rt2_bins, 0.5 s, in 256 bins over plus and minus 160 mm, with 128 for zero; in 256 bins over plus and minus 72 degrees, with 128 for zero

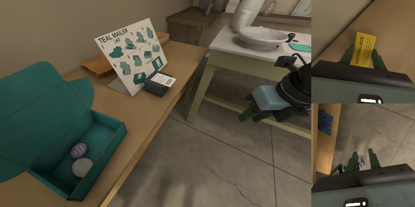R 419 -274 162, 21 0 -98, 0 -100 0, 30. L 427 781 45, 34 2 -94, 7 -100 0, 49. Base. Head 0 48. Camera 226 0 437, 67 0 -74, 0 -100 0

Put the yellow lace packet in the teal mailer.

0 128 128 128 128 128 128 185 128 128 165 128 128 128 145 128 128 128 128 128
